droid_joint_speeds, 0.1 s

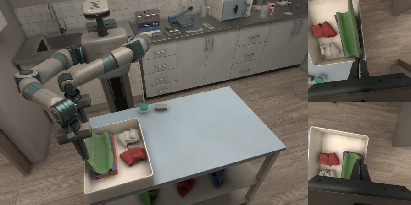R joints 104 23 -101 63 -81 85 -141, 787 -189 1028, 12 0 -99, 1 -100 0, 4. L joints 111 -11 -104 70 116 -82 76, 574 -190 1028, 0 0 -100, 0 -100 0, 5. Torso joints 665. Base. Camera 1361 31 1761, -74 15 -66, 26 96 -7

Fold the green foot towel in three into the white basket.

[-0.07, 0.05, -0.02, 0.04, -0.04, -0.07, -0.01, 1.00, -0.09, -0.06, -0.03, -0.04, -0.07, 0.05, 0.02, 0.95, 0.000, 0.000, 0.000, 0.00]
